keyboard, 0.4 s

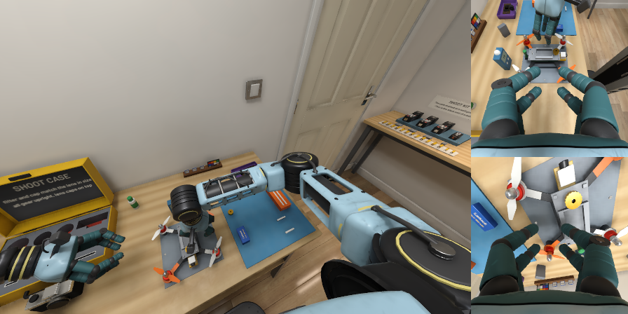R -126 556 242, -3 99 14, -100 -1 -9, 32, tips 19 -24 131, 19 25 131, -19 24 131, -19 -24 131. L -318 467 144, 72 62 32, 41 0 -91, 26, tips 19 21 131, 19 -21 131, -19 -21 131, -19 21 131. Base. Camera 1456, 0 67 75, 100 0 0

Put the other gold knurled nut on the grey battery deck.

R> d58 f13 w67 i9 q12 j2 x1 L> x1
